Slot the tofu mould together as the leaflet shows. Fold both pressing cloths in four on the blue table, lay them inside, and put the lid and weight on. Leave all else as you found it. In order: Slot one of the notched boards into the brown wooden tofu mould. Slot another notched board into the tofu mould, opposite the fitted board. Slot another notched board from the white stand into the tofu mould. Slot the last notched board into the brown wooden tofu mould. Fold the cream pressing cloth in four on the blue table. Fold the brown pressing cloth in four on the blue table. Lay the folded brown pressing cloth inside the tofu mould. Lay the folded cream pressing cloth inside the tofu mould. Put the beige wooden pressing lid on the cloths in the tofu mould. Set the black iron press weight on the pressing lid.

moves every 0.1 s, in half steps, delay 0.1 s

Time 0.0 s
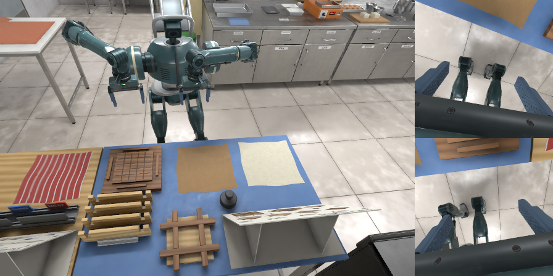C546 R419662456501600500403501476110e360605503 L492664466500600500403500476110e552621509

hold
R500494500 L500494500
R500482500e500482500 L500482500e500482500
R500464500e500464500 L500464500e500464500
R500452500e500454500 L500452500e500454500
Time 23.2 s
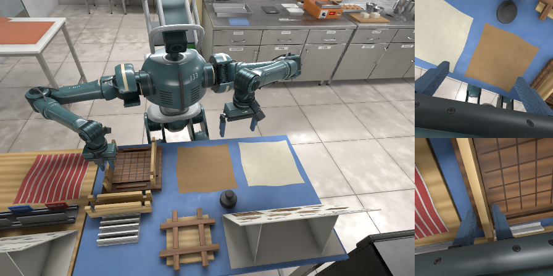C546 R406693390500600501599500514028e343640431 L533647400500600500405500469110e583608454

R539452480500470500500
R558476469502456501500e538508420
R572494461502444501500e551506410
R581502457500438500500
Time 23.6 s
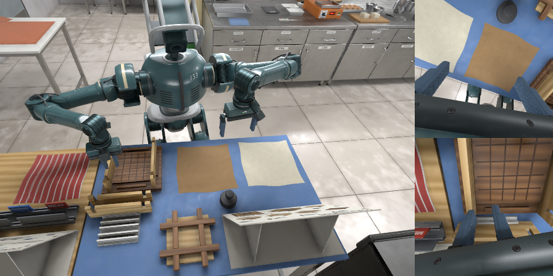C546 R415684385500600501593500538028e348642421 L533646400500600500405500470110e583608454

R586504456500436500500
R585504458498436499500
R583504457498434499500
R583504457500434500500
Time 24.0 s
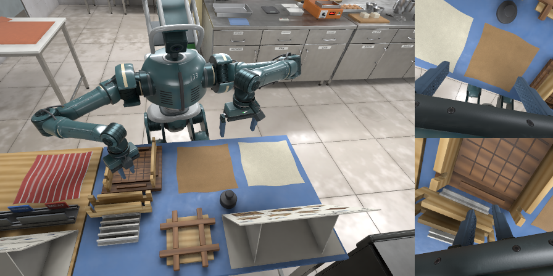C546 R433685376500600501565499576028e362644403 L533647400500600500405500469110e583608454

R583504457500436500500
R583504457498436499500
R582502458498436499500
R583502457498436499500
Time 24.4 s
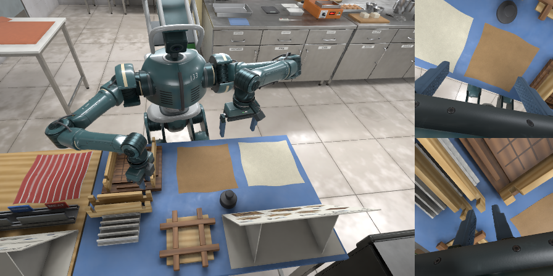C546 R451686367500600501522499598028e379645391 L533647400500600500405500469110e583608454

R583502457498436499500
R571502462499444502500
R555502470499456502500
R535502482498472499500
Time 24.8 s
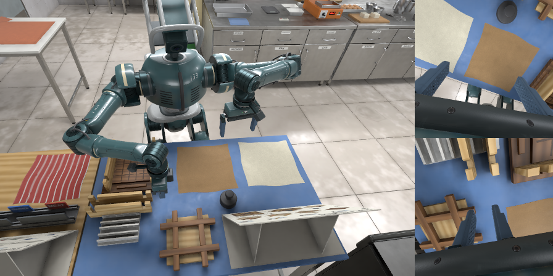C546 R468686358499600500479499598028e397645384 L533647400500600500405500469110e583608454

R515500491
hold
hold
R497500500500500500500
hold
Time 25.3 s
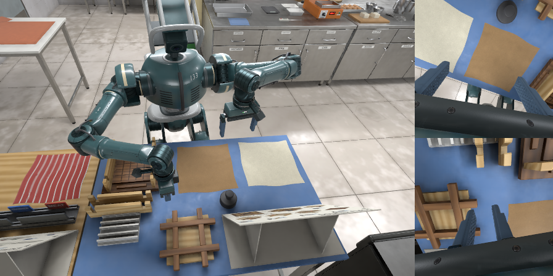C546 R471686357500600500471500596028e402644383 L533647400500600500405500469110e583608454

R500500500
B501498495
B502491483
B504482466
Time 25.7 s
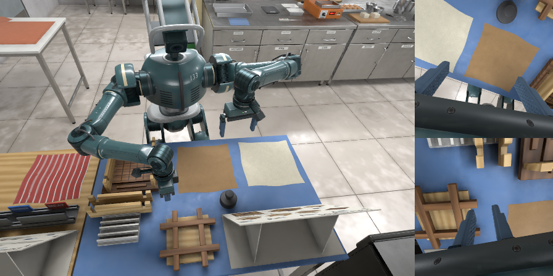C546 R470686356500600500471500596028e401644383 L533647400500600500405499470110e583608453

B505475454
B505474450
B505478457
B503486471
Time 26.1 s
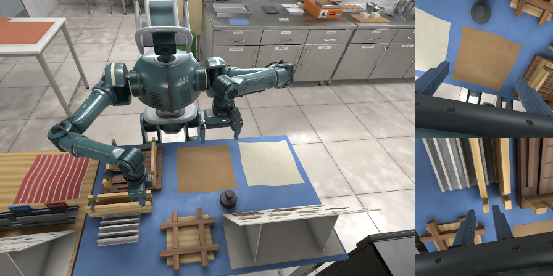C546 R446687352500600500483500598028e381644387 L513647388500600500402500482110e570608435

hold
hold
hold
hold
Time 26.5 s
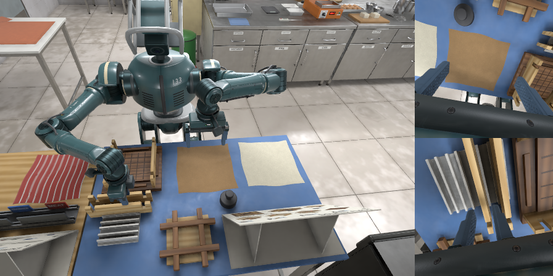C546 R436686352500600500488500599028e372645390 L505647384500600500401500487110e563608428

hold
hold
hold
hold
L496500502500500503500
